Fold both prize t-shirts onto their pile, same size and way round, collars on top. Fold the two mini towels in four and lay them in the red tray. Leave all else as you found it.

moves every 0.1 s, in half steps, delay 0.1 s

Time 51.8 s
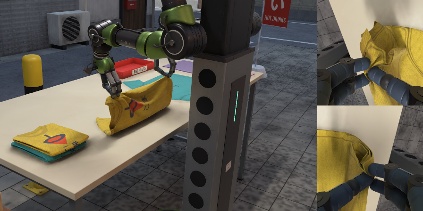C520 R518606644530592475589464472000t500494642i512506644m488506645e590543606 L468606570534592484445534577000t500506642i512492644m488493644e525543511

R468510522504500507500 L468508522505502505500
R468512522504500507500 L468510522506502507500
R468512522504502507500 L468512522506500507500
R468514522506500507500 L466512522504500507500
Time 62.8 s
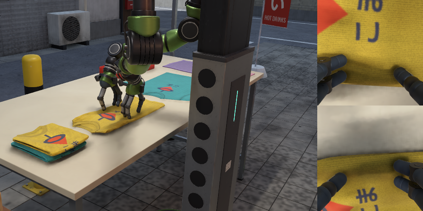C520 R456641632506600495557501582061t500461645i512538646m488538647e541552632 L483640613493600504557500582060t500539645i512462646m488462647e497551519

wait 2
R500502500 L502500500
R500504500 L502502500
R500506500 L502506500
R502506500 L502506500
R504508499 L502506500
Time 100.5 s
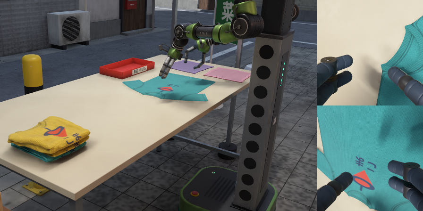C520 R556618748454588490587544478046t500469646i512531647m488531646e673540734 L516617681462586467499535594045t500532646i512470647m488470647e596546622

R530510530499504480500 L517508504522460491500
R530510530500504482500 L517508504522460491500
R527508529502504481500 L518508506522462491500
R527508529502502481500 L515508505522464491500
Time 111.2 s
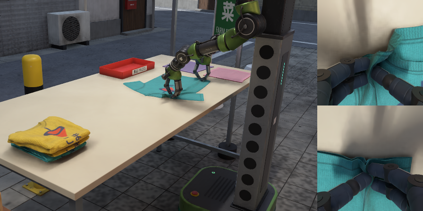C520 R573644764497600496596501472000t500494642i512506644m488507645e658546728 L528644685502600505428498570000t500509643i512492644m488492644e600546628

R495458503 L495458503
R491450506500498500500i500489495 L491450506500502500500
R489448507500498500500 L487448507
R485446508 L483446508
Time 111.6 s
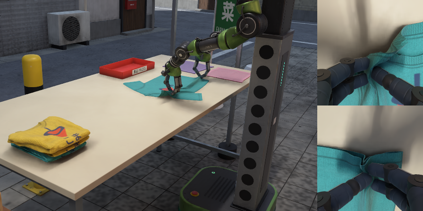C520 R572638764498600496596501472000t500494642i512506644m488507645e659545727 L527638686503600505428499570000t500509643i512492644m488492644e602545627

R482444510500496500500 L482446510500502500500
R478444511 L478444511500504500500
R475444514500496500500 L477444514
R473444515 L473444515500504500500
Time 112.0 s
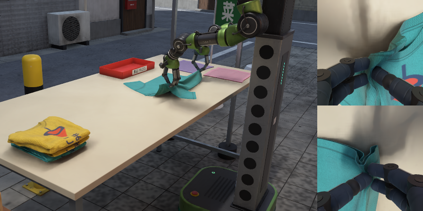C520 R568628766498600496597501474000t500494642i512506644m488507645e659545727 L524628688503600505430499571000t500509643i512492644m488492645e602545627

R469446518500498500500 L469446518
R468446520500498500500 L468446520
R466448520500496500500 L466446520500502500500
R464446523 L464448521500504500500
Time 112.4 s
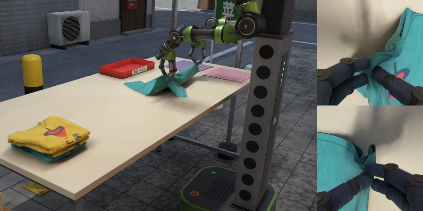C520 R564620769498600496597501475000t500494642i512506644m488507645e657546728 L519620690503600505431499572000t500509643i512492644m488492645e600546629

R462452523 L460450524
R458454524500498500500 L458454524
R456458525500498500500 L456456525500502500500
R455458525 L456458525500502500500
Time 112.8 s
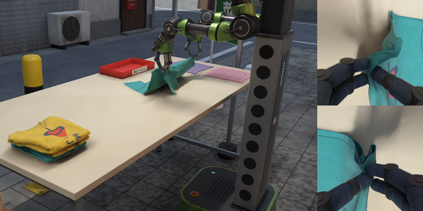C520 R557610773498600496597501477000t500494642i512506644m488507645e650549731 L512610695503600504432499573000t500509643i512492644m488492645e594549634

R456458525500498500500 L456460525
R458462524500496500500 L456462525500502500500
R458466524 L456466525
R456470525 L458470524500502500500
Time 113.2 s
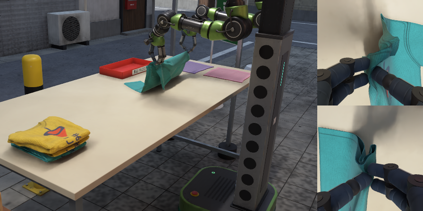C520 R550604777498600496598501478000t500494642i512506644m488507645e644551734 L505605698503600504433499574000t500509643i512492644m488492645e589551637

R458472524 L458472524
R460474524 L460474524
R462476521 L462476521500502500500
R466478520 L466478520
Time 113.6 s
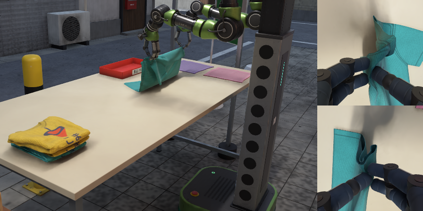C520 R542599782498600495598501479000t500494642i512506644m488507645e634553739 L497599703503600504433499575000t500509643i512492644m488492645e579553643

R477484514500498502500 L477484514
hold
L500496500500500502500
hold
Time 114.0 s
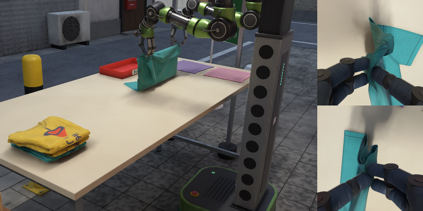C520 R537597784498600495598501480000t500494642i512506644m488507645e631553741 L493597706504600504434499575000t500509643i512492644m488492645e576553645

hold
hold
hold
L500500500
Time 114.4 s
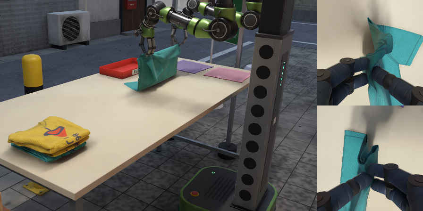C520 R538597784497600496598502480000t500494642i512506644m488507645e631553741 L493597705503600504434498575000t500509643i512492644m488492645e576553645

hold
hold
hold
R511504493 L511504493
R520510489500502500500 L518512490
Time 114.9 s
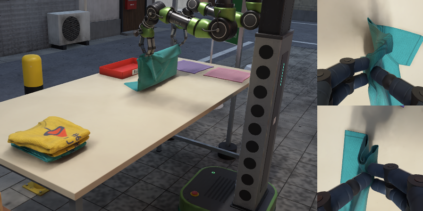C520 R538597784498600496598502480000t500494642i512506644m488507645e631553741 L493597706503600504434498575000t500509643i512492644m488492645e576553645

R527516483 L527518483
R529518483 L531520482
R530522481 L531520482
R531524482 L531524482
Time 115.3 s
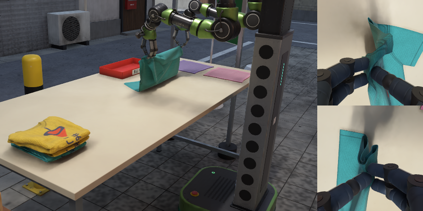C520 R541599782498600496598501479000t500494642i512506644m488507645e635553739 L496599704503600504434498575000t500509643i512492644m488492645e580552643

R531528482 L531526482
R531528482500502500500 L533530482
R533532482 L531530482500498500500
R532532480 L532532480
